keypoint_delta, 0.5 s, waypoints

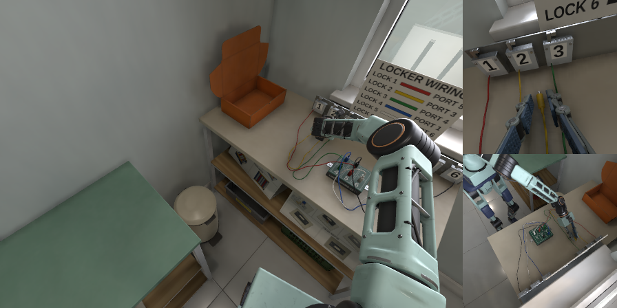R 455 728 724, 47 65 60, 79 0 -61, 28. Base. Camera 1537, 0 78 62, 100 0 0

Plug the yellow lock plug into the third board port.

R500507500500499500500499500 B500500500
